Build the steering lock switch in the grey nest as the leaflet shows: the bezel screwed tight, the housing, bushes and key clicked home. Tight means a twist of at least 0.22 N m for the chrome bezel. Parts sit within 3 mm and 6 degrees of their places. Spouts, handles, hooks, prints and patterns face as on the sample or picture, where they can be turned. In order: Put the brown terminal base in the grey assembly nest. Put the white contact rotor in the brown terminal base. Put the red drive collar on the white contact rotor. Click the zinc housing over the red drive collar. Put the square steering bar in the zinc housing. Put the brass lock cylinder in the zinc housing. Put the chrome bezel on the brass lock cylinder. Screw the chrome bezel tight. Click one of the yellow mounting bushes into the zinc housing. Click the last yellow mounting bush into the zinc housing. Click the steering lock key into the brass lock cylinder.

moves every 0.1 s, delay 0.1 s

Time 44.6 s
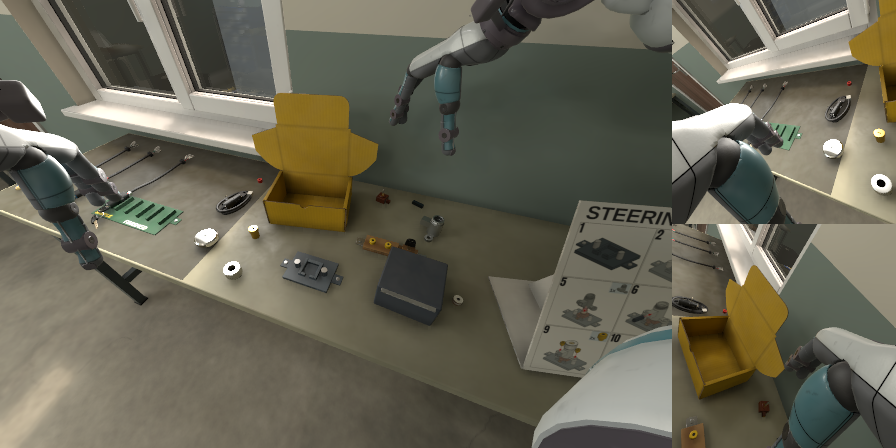C545 R541553364501600500454500589119t521486652i530630654m506630655e659506292 L415564312499600500545500411119t522514652i530370654m506370654e345541213

hold
B500501499
B500503497
B500506493
B500510489
B500513485
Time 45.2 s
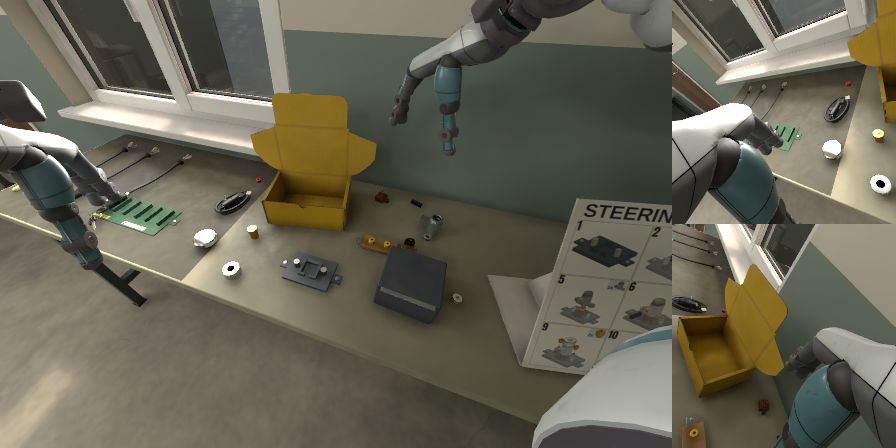C545 R541553364500600500454500589119t521486652i530630654m506630655e658506292 L415564312499600500545500411119t522514652i530370654m506370654e345541213

B500516482
B500519479
B501522475
B501525472
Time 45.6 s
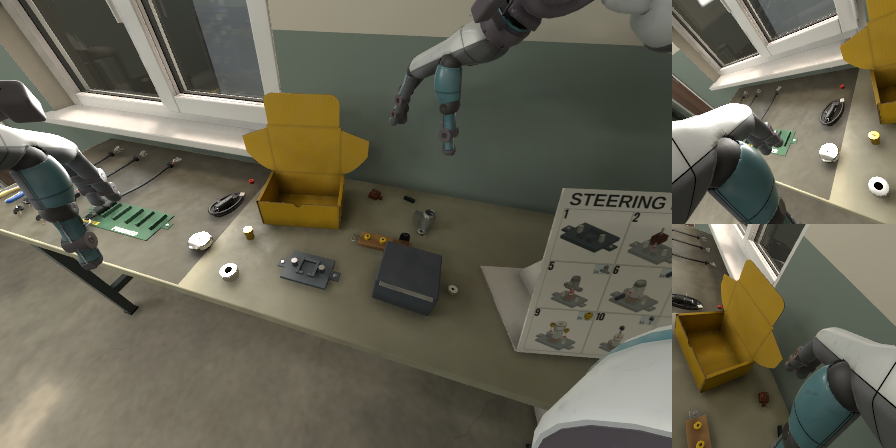C545 R541553364500600500454500589119t521486652i530630654m506630655e659507294 L415564312499600500545500411119t522514652i530370654m506370654e346541211

B501527469
B501530467
B501532464
B501534461
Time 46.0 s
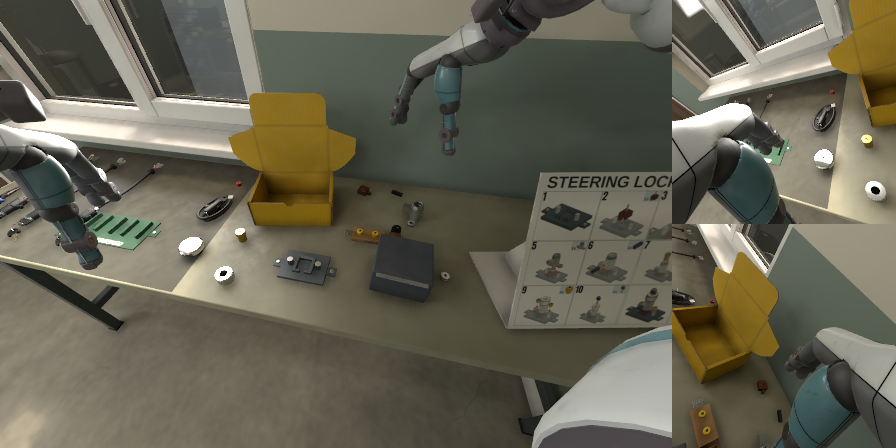C545 R541553364500600500454500589119t521486652i530630654m506630655e659507292 L415564312499600500545500411119t522514652i530370654m506370654e345541213

B501536459
B501538458
B501539457
B502540455
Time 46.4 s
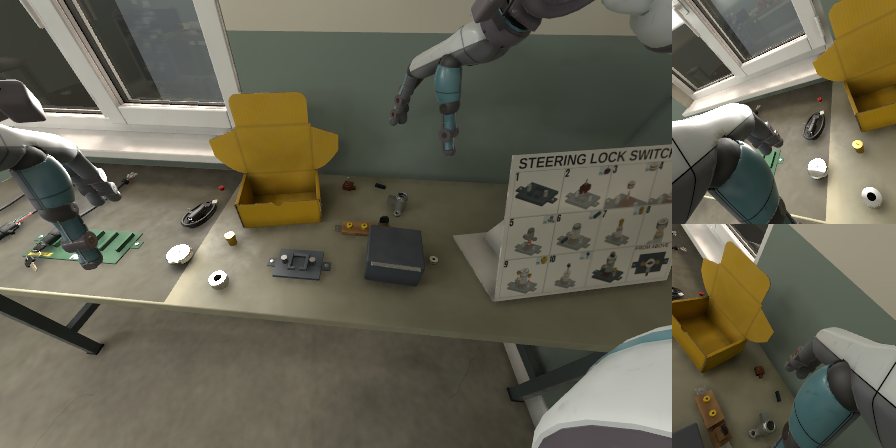C545 R541553364500600500454500589119t521486652i530630654m506630655e659507295 L415564312499600500545500411119t522514652i530370654m506370654e347541211

B502540454
B502541453
B502542453
B502542452
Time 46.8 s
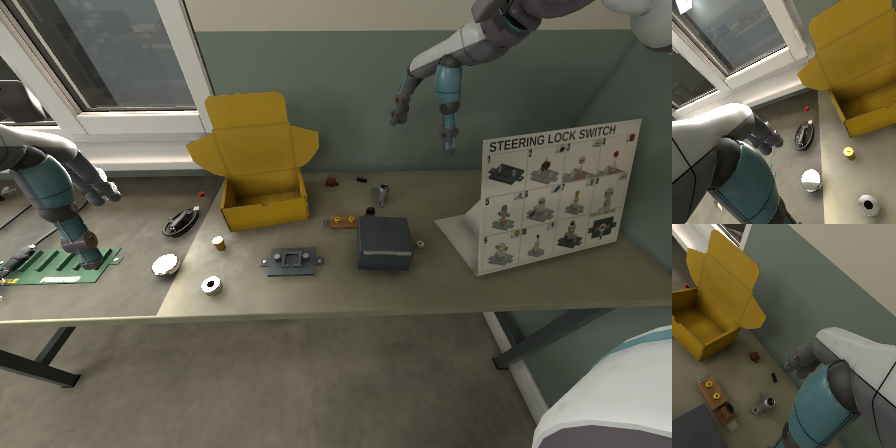C545 R541553364500600500454500589119t521486652i530630654m506630655e659507292 L415564312499600500545500411119t522514652i530370654m506370654e345541213

B501542453
B501541453
B502541454
B502540455
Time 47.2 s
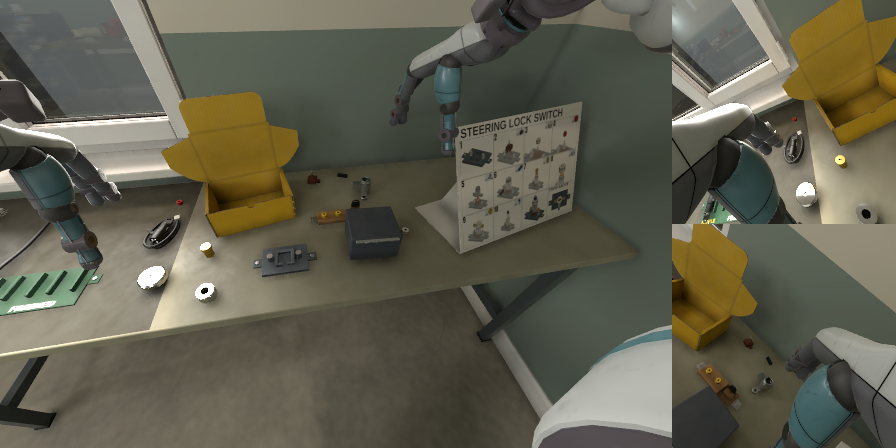C545 R541553364500600500454500589119t521486652i530630654m506630655e659507292 L415564312499600500545500411119t522514652i530370654m506370654e345541213

B502538457
B501537458
B501535460
B501533462
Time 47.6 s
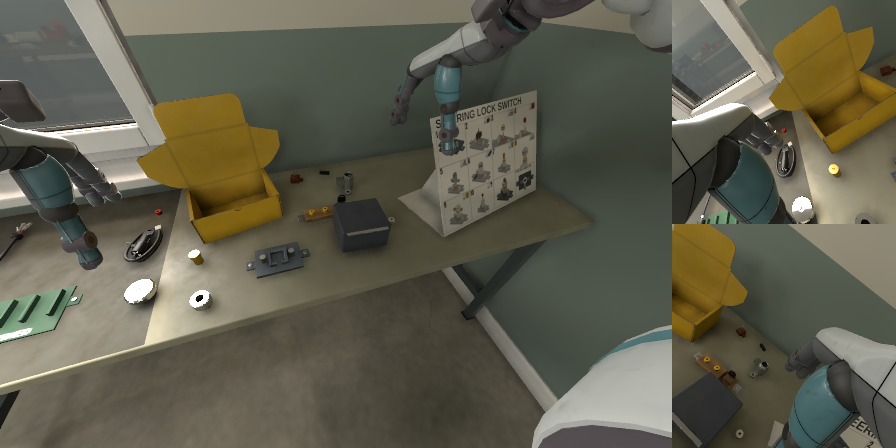C545 R541553364500600500454500589119t521486652i530630654m506630655e659507292 L415564312499600500545500411119t522514652i530370654m506370654e345541213

B501531465
B501529467
B501527470
B500524473
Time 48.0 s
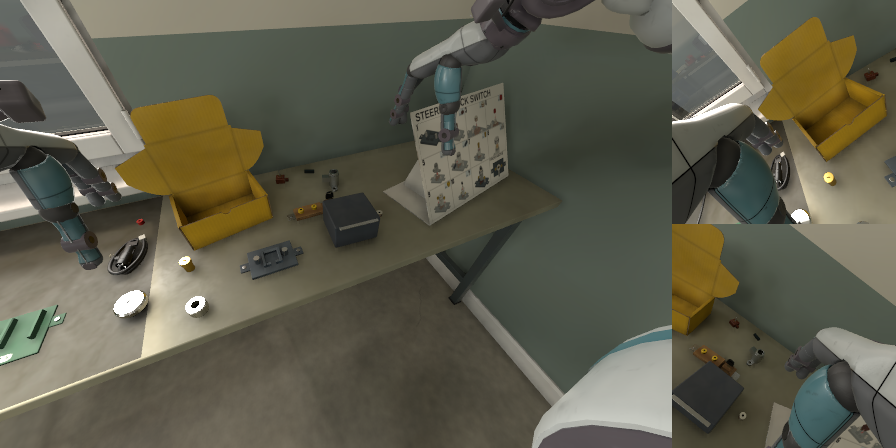C545 R541553364500600500454500589119t521486652i530630654m506630655e659507292 L415564312499600500545500411119t522514652i530370654m506370654e345541213

B500521476
B500518479
B500515483
B500512487
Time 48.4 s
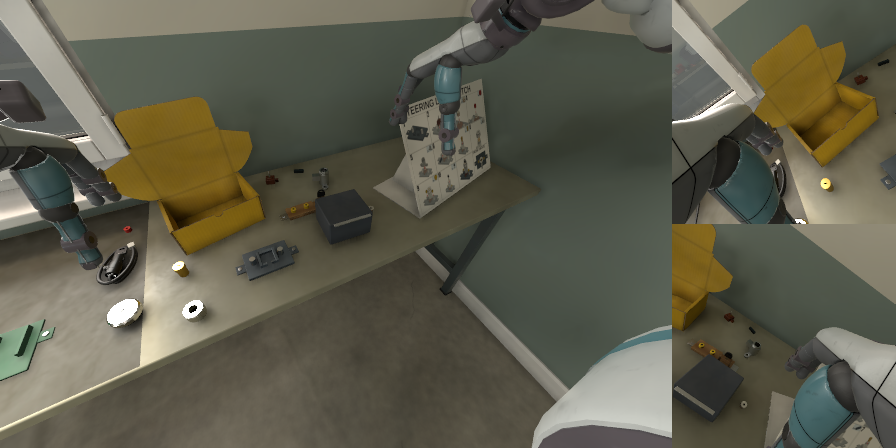C545 R541553364500600500454500589119t521486652i530630654m506630655e659507292 L415564312499600500545500411119t522514652i530370654m506370654e345541213

B500509490
B500506494
hold
hold
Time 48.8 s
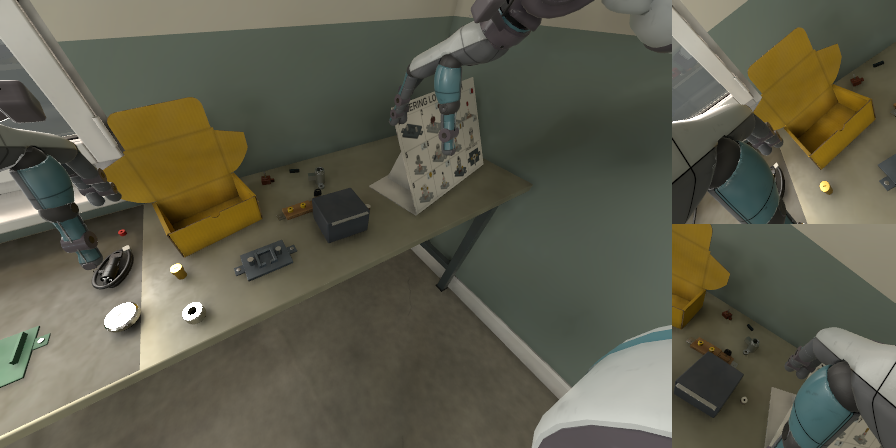C545 R541553364501600500454500589119t521486652i530630654m506630655e659506292 L415564312500600500545500411119t522514652i530370654m506370654e345541213

hold
hold
Ri499500500m500492500
Ri496500500m500468494
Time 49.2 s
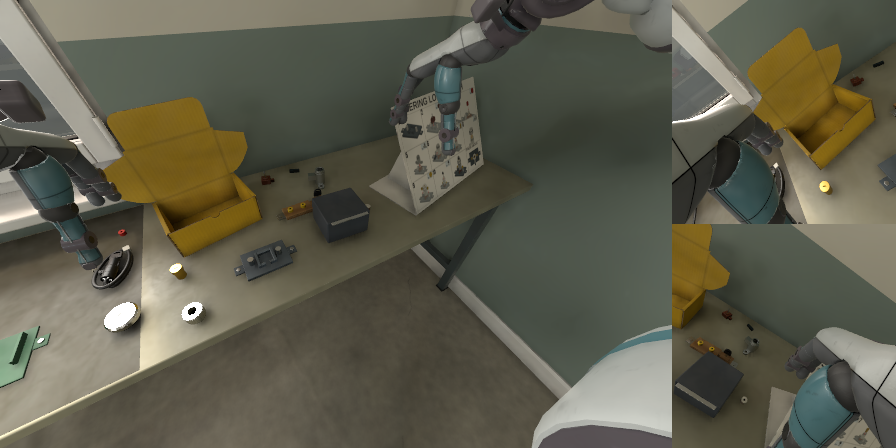C545 R541553364501600500454500589119t521486652i529630654m506624654e659506292 L415564312499600500545500411119t522514652i530370654m506370654e345541213

Ri493500499m501439471
Ri493500499m502438446
Rm502464454
hold
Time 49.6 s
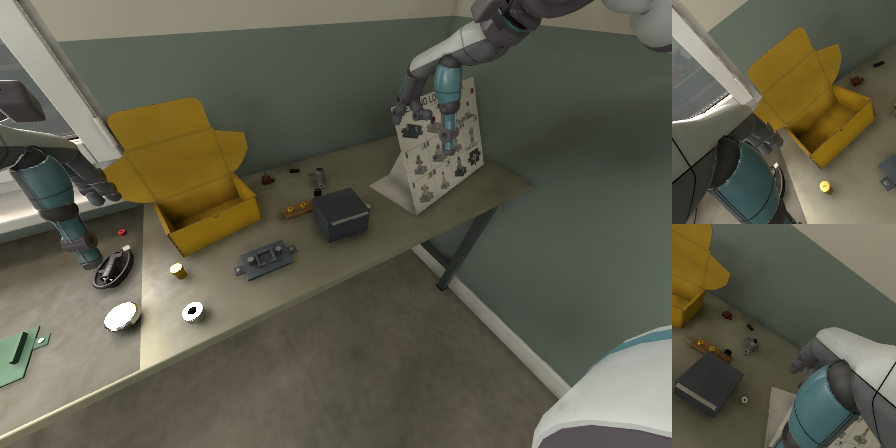C545 R541553364501600500454500589086t521486652i522629653m508557605e659506292 L415564312499600500545500411119t522514652i530370654m506370654e345541213

Rm501497491
Rm501499493
Rt500501500i500492502
Rt500504501i500488502
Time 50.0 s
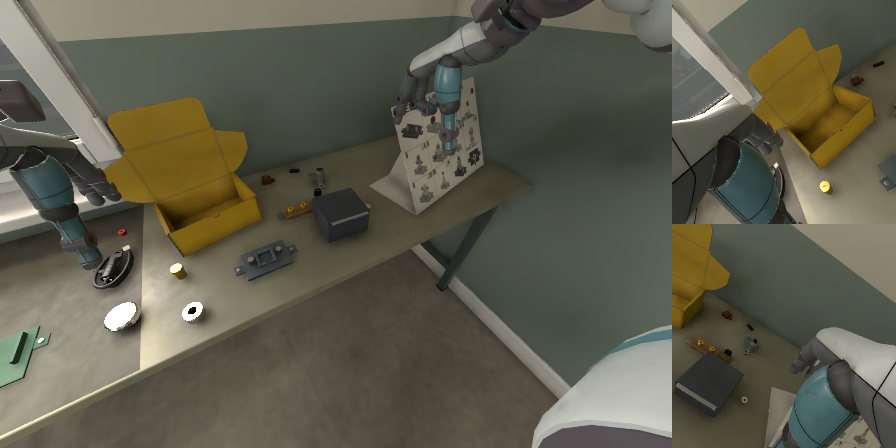C545 R541553364501600500454500589084t521487652i521627653m509554594e659506292 L415564312499600500545500411119t522514652i530370654m506370654e345541213

R499501501t500507501i500487501
Rt500510501i500489500
Rt500511500i500490500
Rt500510500i500490499
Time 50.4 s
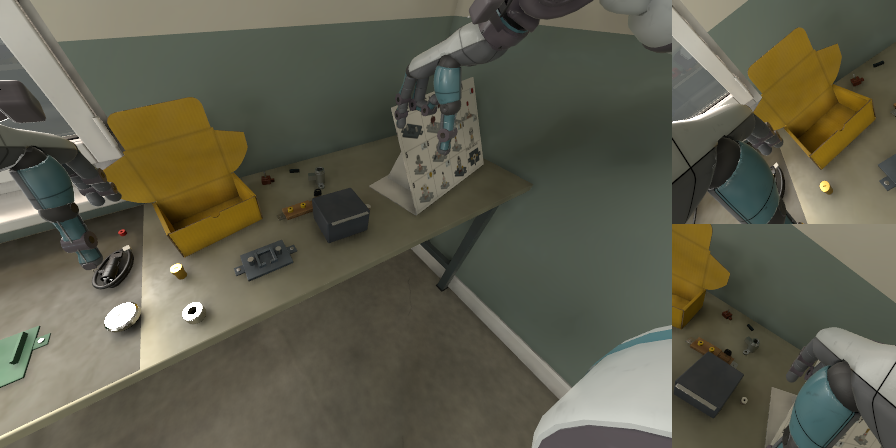C545 R541553364501600500454500589064t522498653i522610654m509554593e658506292 L415564312499600500545500411119t522514652i530370654m506370654e345541213

Rt500510500i500490494
Rt499510500i501490488
Rt500510497i502491484
R500500501t501510490i503492487
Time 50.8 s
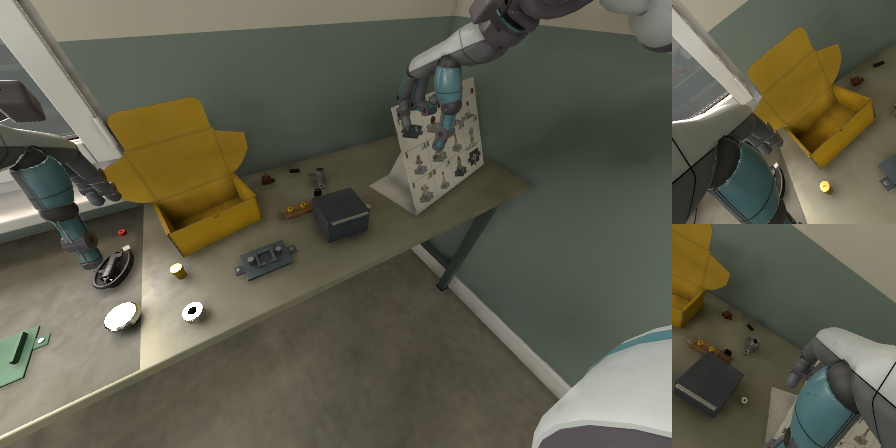C545 R541553364501600500454500589043t521511653i523595642m509554593e658506292 L415564312499600500545500411119t522514652i530370654m506370654e345541213

R501501502500500501500t502511483i502492493
R502502503t502509484i501491498
R503503504500500502500t501508490i501490500
R504503505499501502500t500509496i501490500e503510500
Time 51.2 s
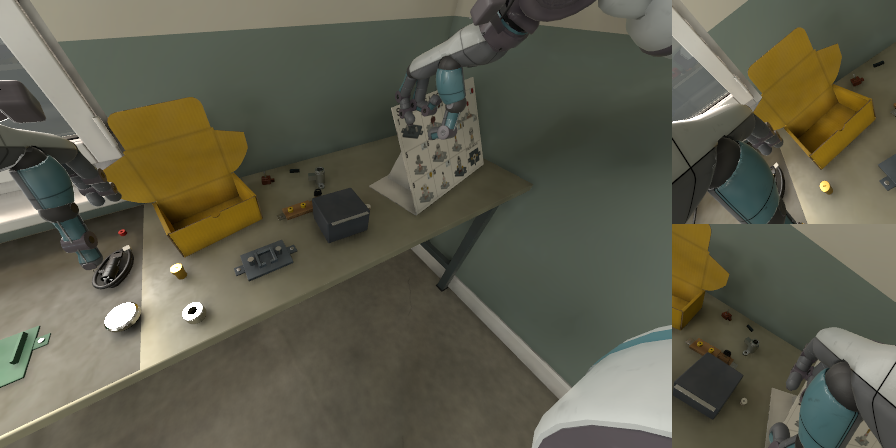C545 R542554365499600500454499589024t524524634i526584635m509554593e659509293 L415564312500600500545500411119t522514652i530370654m506370654e345541213

R504503506499501502500t500509499i500495500e503510500
R504504507499500502500t500507500i500497500e503513501
R504506508499500503500t500507500e504520502
R504507509499500504500t500506500
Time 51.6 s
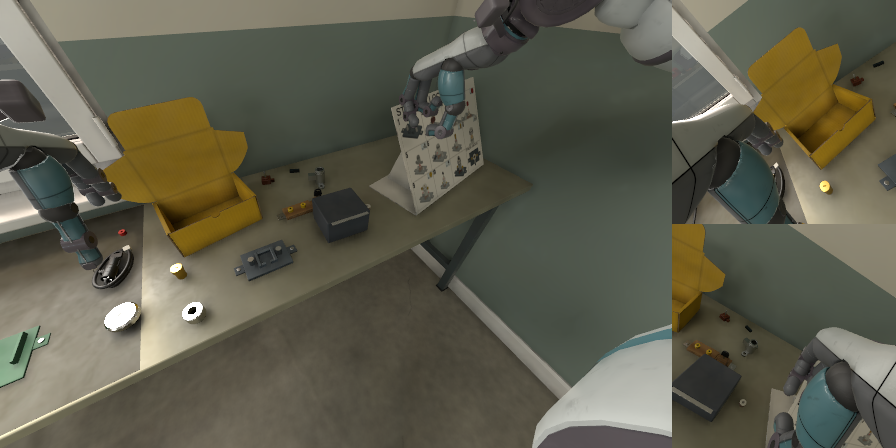C545 R543555368495600498455499589011t524535634i526578635m509554593e661515293 L415564312500600500545500411119t522514652i530370654m506370654e345541213

R502507509499500504500t501504497i501492497m500500498e504524503
R501508510499499504500t500498500i500499500m499500500e501523505
R499510510499499504500t500500501m500500501e499524507
R496511511499498504500t500502500i500499500m500500501e498526509
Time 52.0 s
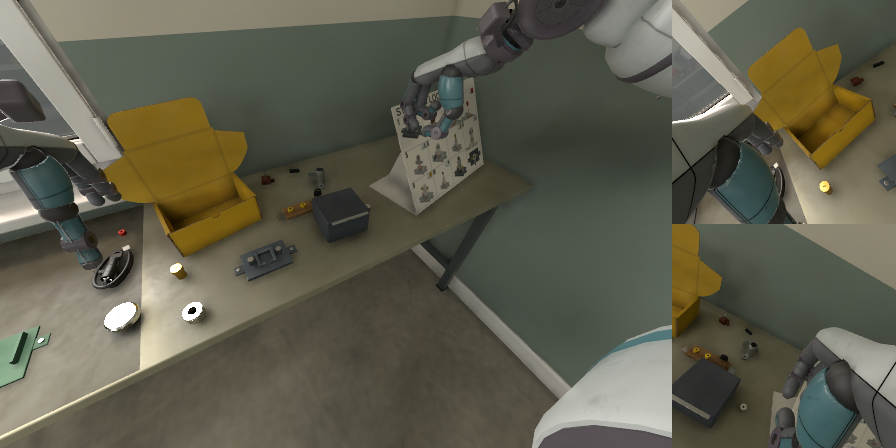C545 R543559371489599497454498589008t524537633i527575635m508554593e661525295 L415564312500600500545500411119t522514652i530370654m506370654e345541213

R494511511499498504500t500500501i500501500e497529511
R492512511499497504500t500502500
R488511511499497504500e494530515
R484512511499496504500e490530518
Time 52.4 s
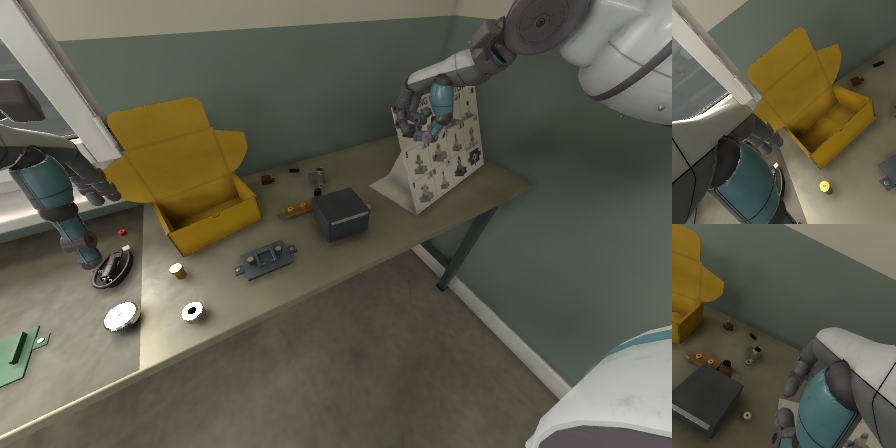C545 R540563376484599494451497587006t524539633i527576635m509554593e659537300 L415564312499600500545500411119t522514652i530370654m506370654e345541213

R481512510500495503500e486528520
R477512510500495503500e486525520
R474511510500494503500e484523521
R471510509500493502500e480521524
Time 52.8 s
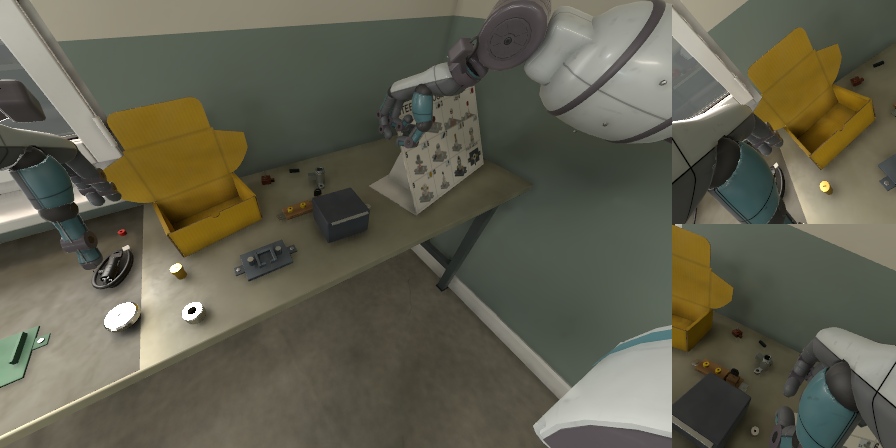C545 R531568380480598492444495583005t524539633i527576635m509554593e653547308 L415563312499600500545500411119t522514652i530370654m506370654e345541213

R469508508500493502500e479518524
R466508506501493502500e476515525
R464506505501492501500e476512525
R462504504502492500500e474508526
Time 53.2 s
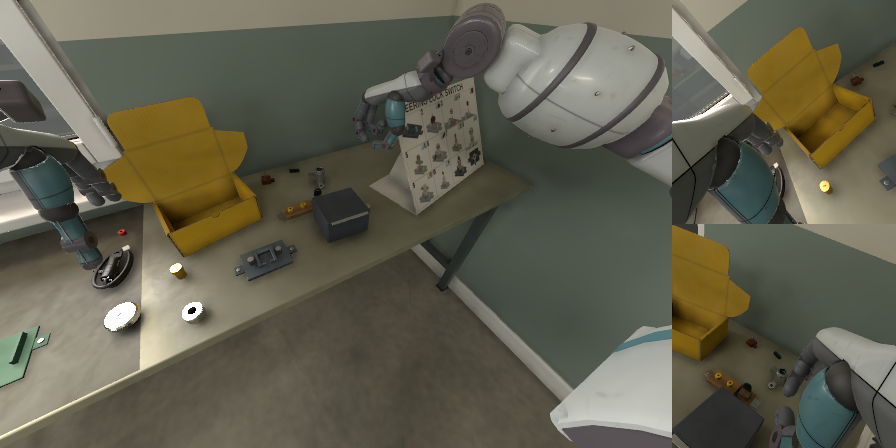C545 R517572382479597490436494576005t524540633i527576635m509554593e644554319 L415564312499600500545500411119t522514652i530370654m506370654e345541213

R462503503502492500500e472506526
R462502502503492499500e472503525
R462501501503492499500e471502524
R462500500503492499500e471499523
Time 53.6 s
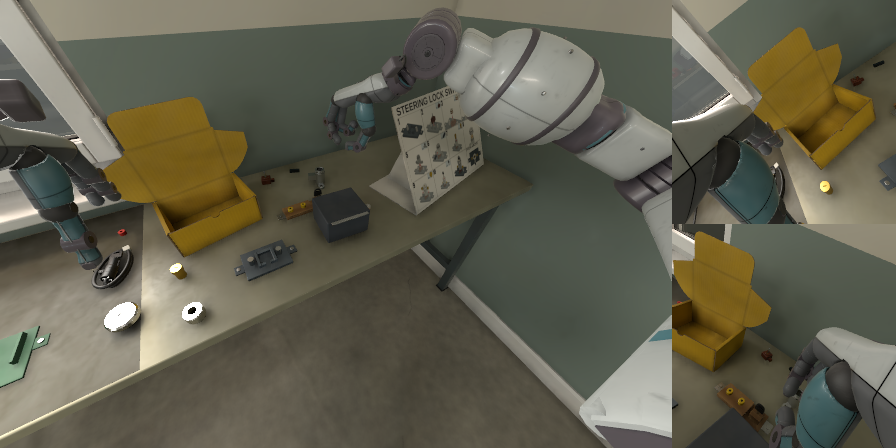C545 R501573384482598491427492568005t524540633i527576635m509554593e632556329 L415564312499600500545500411119t522514652i530370654m506370654e345541213

R463499499504492498500e474495521
R465497498504492498500e474492520
R467497498504493498500e475491518
R470497497504493498500e474490517
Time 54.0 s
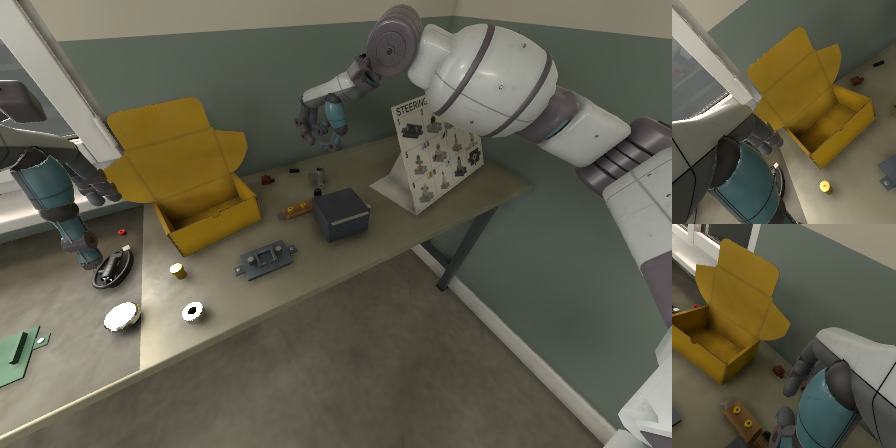C545 R485572383486599495419492558005t524540633i527576635m509554593e621554338 L415564312499600500545500411119t522514652i530370654m506370654e345541213

R472497497504494497500e477490515
R474497497504494497500e477491514
R477496497504495497500e480489512
R480496498503495498500e482489510
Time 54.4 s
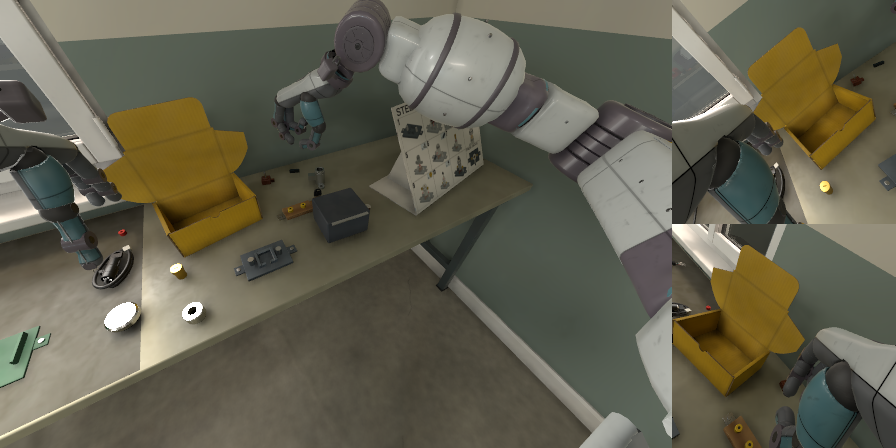C545 R476571382490600498415493552005t524540633i527576635m509554593e611549344 L415564312499600500545500411119t522514652i530370654m506370654e345541213

R483496498503496498500e485490508
R485497498503496498500e487491507
R488498498503497498500e491492505
R491499499502498499500e491494504
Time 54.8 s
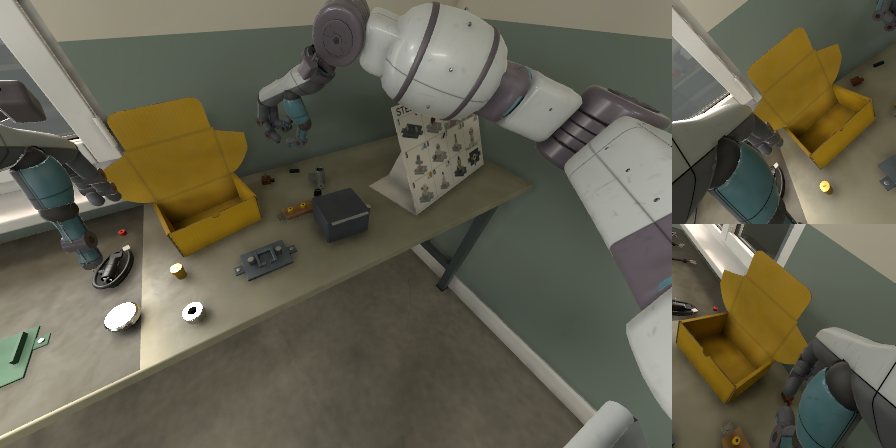C545 R470570381494600502412493546005t524540633i527576635m509554593e605545347 L415564312499600500545500411119t522514652i530370654m506370654e345541213

R494498499e496495502
R497500499501499500500e498498501
hold
hold
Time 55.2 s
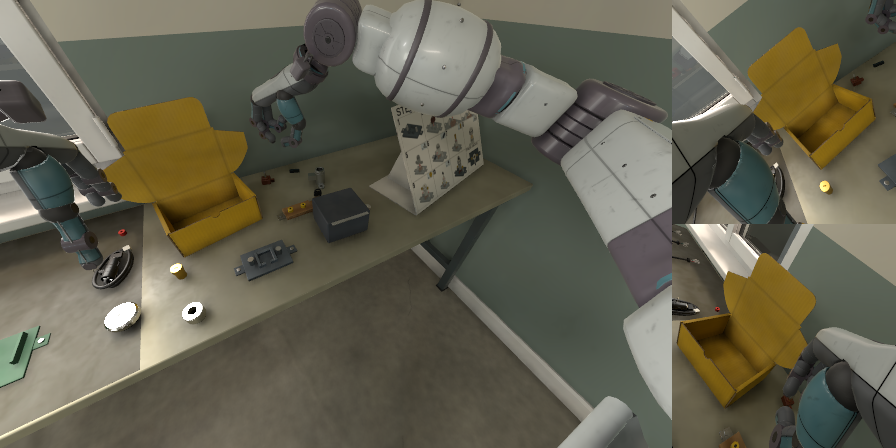C545 R468569381494600503411493545005t524540633i527576635m509554593e604544347 L415564312499600500545500411119t522514652i530370654m506370654e345541213

hold
R496508511500499500500
R492516523500498500500
R489525533499497500500
R488528538500497500500
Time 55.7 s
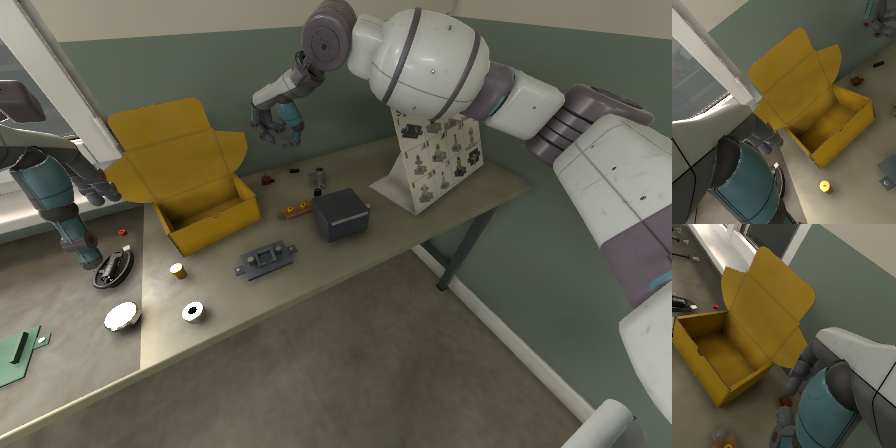C545 R466575389494600503410493543005t524540633i527576635m509554593e600547349 L415564312499600500545500411119t522514652i530370654m506370654e345541213

R486530540500497501500e480512506
R485530539500497501500e478512506
R485529539501497501500e475511507
R483530539501497501500
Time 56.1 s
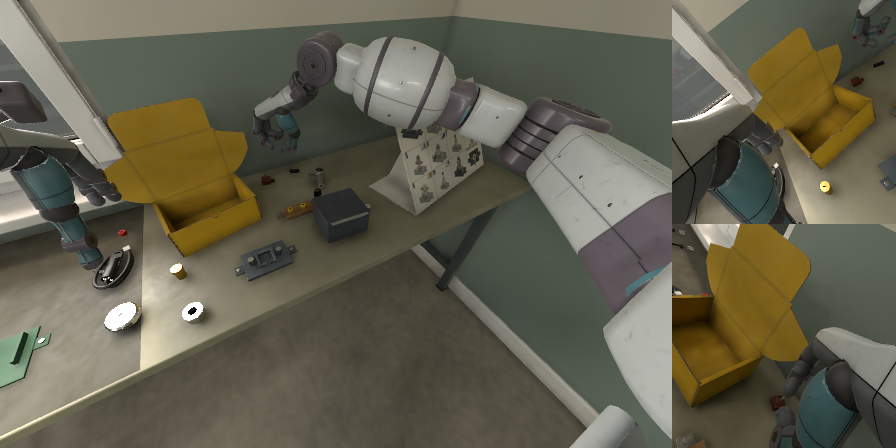C545 R460587405493600502408493538005t524540633i527576635m509554593e591552352 L415564312499600500545500411119t522514652i530370654m506370654e345541213

R479529537501497501500
R474528532500496501500
R469526524501496501500
R468525516502497500500
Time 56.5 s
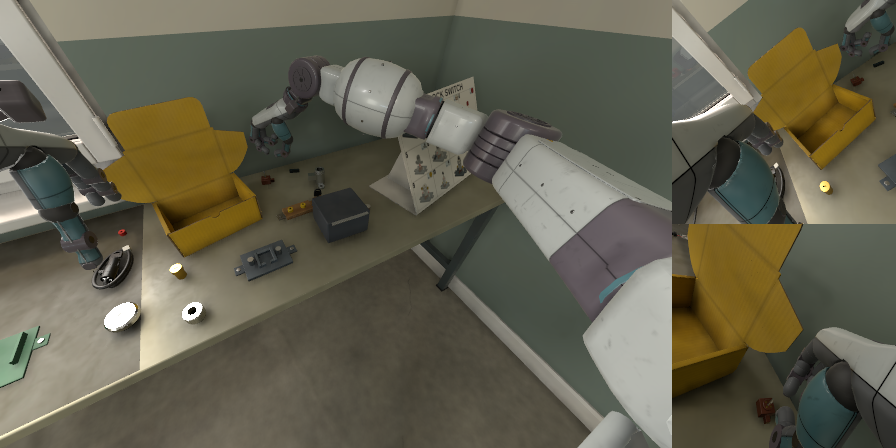C545 R450599418492600501406492533005t524540633i527576635m509554593e576558354 L415564312499600500545500411119t522514652i530370654m506370654e345541213

R476521509502498500500e475506502
R486518505
R495510502
R498504500
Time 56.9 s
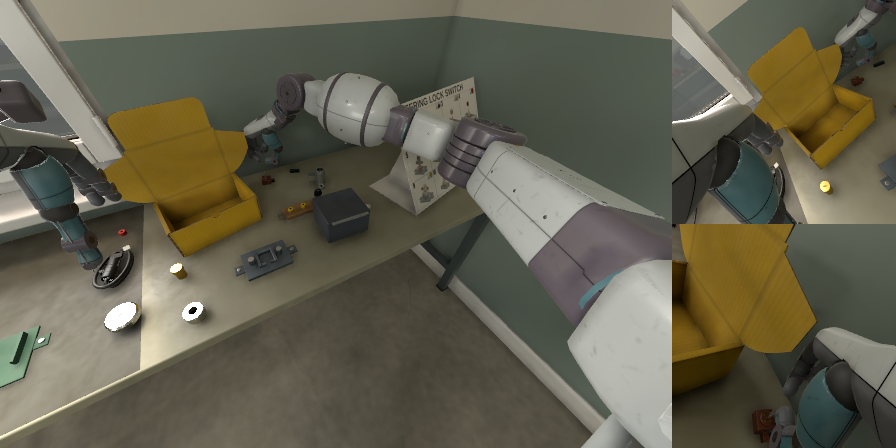C545 R443606421492600502405492531005t524540633i527576635m509554593e568561355 L415564312499600500545500411119t522514652i530370654m506370654e345541213

hold
hold
hold
hold
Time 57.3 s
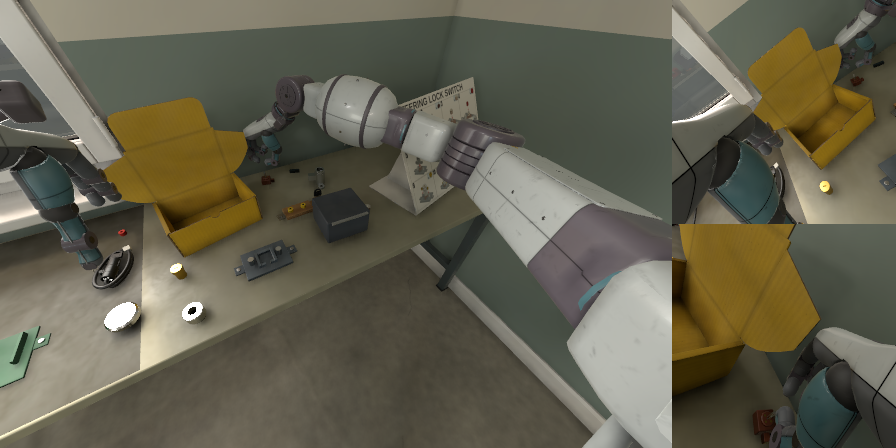C545 R443606421492600502405492532005t524540633i527576635m509554593e568561355 L415564312499600500545500411119t522514652i530370654m506370654e345541213

R498509503500499500500
R495518507
R495525507
R497525505
R499523502
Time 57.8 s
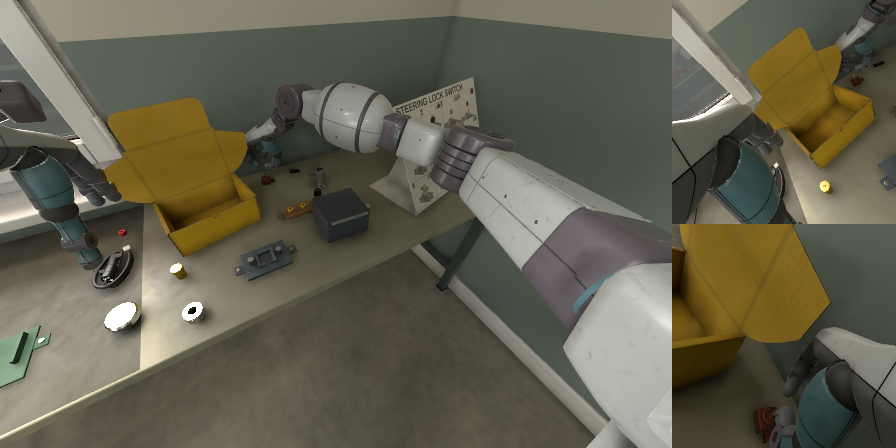C545 R441614423492600502405492531005t524540633i527576635m509554593e565565354 L415564312499600500545500411119t522514652i530370654m506370654e345541213

R500519500
R500510500
hold
hold
